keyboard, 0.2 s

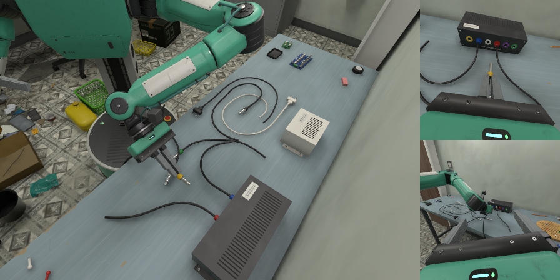R -439 358 369, 98 7 -18, -16 -20 -97, 110. L -74 532 298, 61 60 -52, -65 0 -76, 5. Camera 602, 3 80 60, 100 -3 0

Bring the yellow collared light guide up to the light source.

L> d45 w5 k1 q1 l1 x5
